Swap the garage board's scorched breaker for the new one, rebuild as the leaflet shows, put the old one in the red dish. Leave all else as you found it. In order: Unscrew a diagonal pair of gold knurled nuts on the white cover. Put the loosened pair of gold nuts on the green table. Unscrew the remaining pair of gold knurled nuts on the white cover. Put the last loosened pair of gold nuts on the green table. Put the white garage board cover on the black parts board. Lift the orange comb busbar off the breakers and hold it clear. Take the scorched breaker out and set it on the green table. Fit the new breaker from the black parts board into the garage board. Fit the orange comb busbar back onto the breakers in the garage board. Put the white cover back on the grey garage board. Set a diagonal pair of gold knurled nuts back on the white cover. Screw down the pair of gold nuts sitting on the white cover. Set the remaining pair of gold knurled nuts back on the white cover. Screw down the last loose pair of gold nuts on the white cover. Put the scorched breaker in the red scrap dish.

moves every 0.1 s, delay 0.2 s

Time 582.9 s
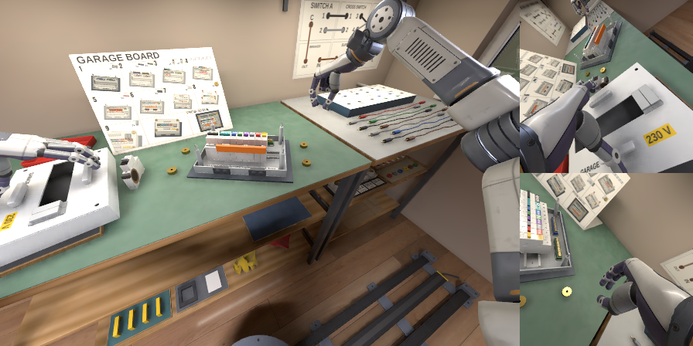C541 R548547392499600500431499572018t515530624i524563625m507563625r490540566l479539560e596532308 L384566321502600501417502445096t515536606i521370607m504370608r487369604l469375583e356551236 E498541

R500499500
hold
hold
Lt500495505i500505504m500505504r500505504l501504505
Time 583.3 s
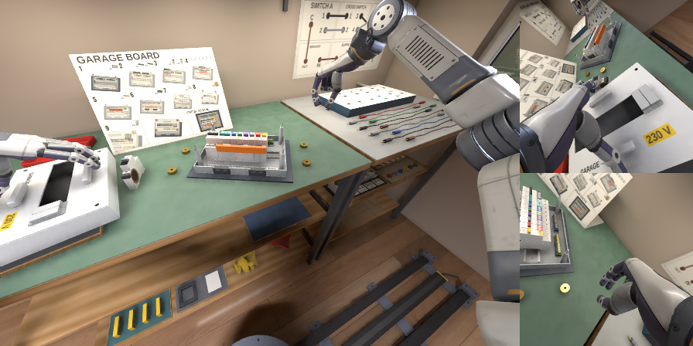C541 R549547393500600500430500571018t515530624i524563625m507563625r490540566l479539560e595532308 L384566321502600501417502445096t515536606i521370607m504370608r487369604l469375583e356551236 E498541

hold
Li500505504m500504504r500505504
Lt500497503i500504504m500504504r500504504l501503504
Li501504504m500504504r500504504l501503504
Lt500497502i501504504m500505504r500504504l501504504
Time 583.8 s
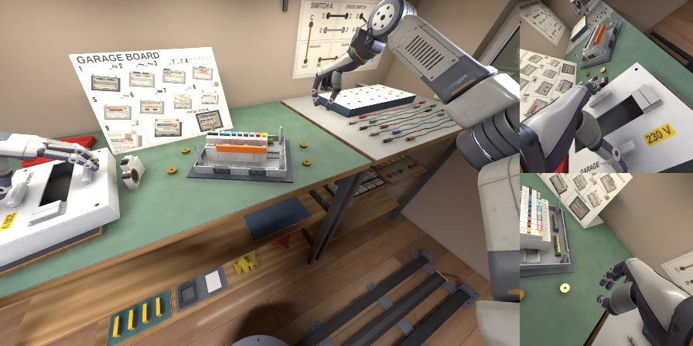C541 R549547393500600500430500571018t515530624i524563625m507563625r490540566l479539560e595532308 L384566321502600501417502445096t515532610i521375611m504374612r488374608l470379588e356551236 E498541

Lt500497502i500506504m500505504r500505504l501505505
Lt500497502i500507504m500505504r500506504
Lt500497502i500507504m500505504r500506504l500504504
Lt500497501i500505503m500506503r500506504l500505504
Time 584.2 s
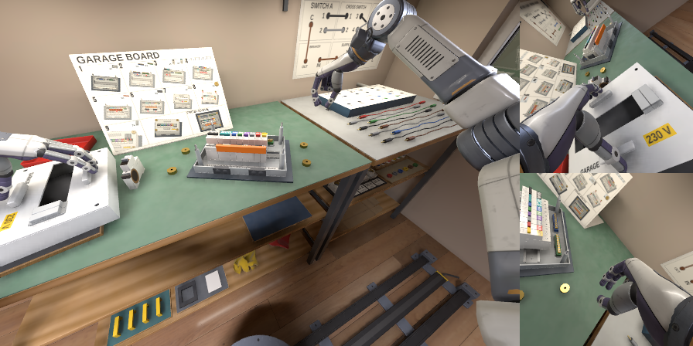C541 R549547393500600500430500571018t515530624i524563625m507563625r490540566l479539560e595532308 L384566321502600501417502445096t516528614i521381616m504380617r488380614l472384593e356551236 E498541

Lt500497502i500499500m500506504r500505503l500505504
Lt500502499m500503502r500506503l500505503
Lt499492503i500506502m500503500r500502501l500504503
Lt499482506i500512504m500506500r500503501
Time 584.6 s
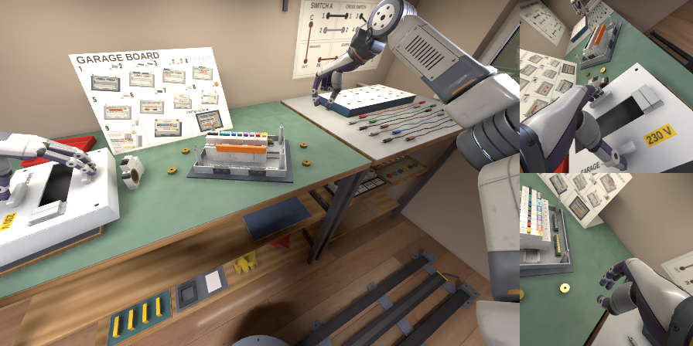C541 R549547393500600500430500571018t515530624i524563625m507563625r490540566l479539560e595532308 L384565321502600502417502445096t516525615i521384618m504385621r488385618l472390598e356551236 E498541

Lt500472509i499515505m500507500r500504501
Lt500475508m500508501
Li500515505m500509502
Lt498477506i500516505m500510502
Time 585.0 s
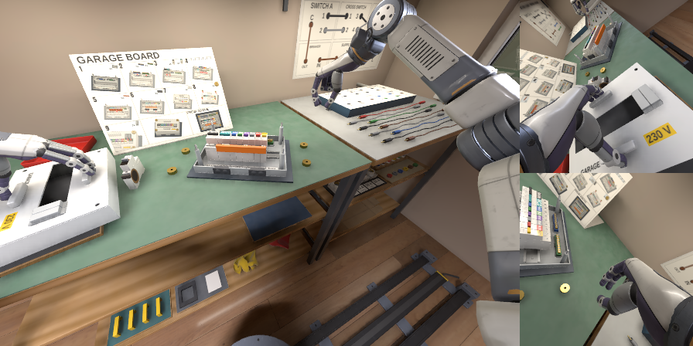C541 R549547393500600500430500571018t515530624i524563625m507563625r490540566l479539560e595532309 L384565320502600501417502445096t516523617i521385619m504385620r487385617l472393600e356551236 E498541

hold
hold
Rt500490500i500510500m500510500 L499494500t497478506
L499486500
L500473500
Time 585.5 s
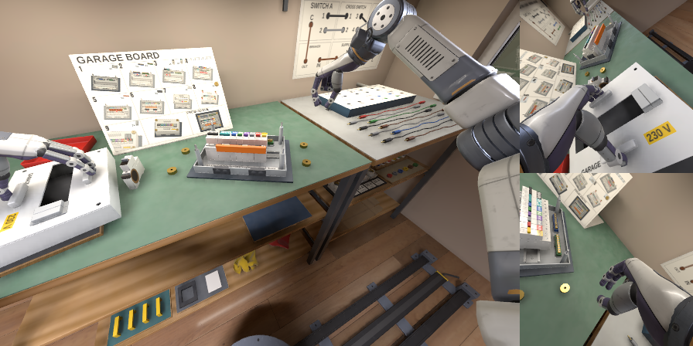C541 R549547393500600500430500571018t515530624i524563625m507563625r490540566l479539560e595532309 L384565320501600501417502445096t517522617i521385618m504385620r487385617l472393601e356551236 E498541

L501462500
L501454500t496479506m501510502r501506502
L502453501
L506460503500499500500
